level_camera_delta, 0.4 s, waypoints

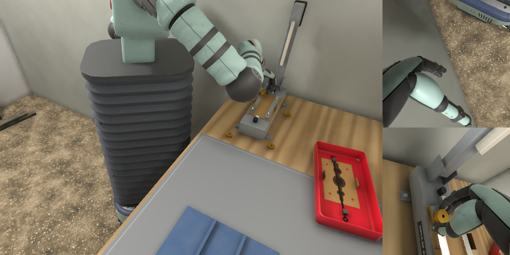R 306 527 875, 0 100 -1, 98 0 22, 26, tips 13 21 105, 21 59 106, 5 58 105. L -321 866 1252, -72 67 18, -69 -71 -13, 81, tips 13 10 103, 18 -89 104, 3 -89 105. Base. Camera 1366, 2 64 77, 100 -3 0

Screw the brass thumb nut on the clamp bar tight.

R499500499501403502502t500499500i499500500m500500500 L500500500 B500500500
